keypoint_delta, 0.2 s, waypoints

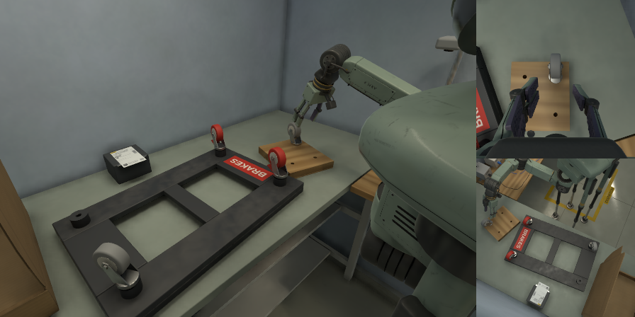R 244 356 913, -17 91 38, 91 0 41, 62. Base. Camera 511, -1 50 87, 100 1 0

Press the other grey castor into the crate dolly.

R498511505 B500500500
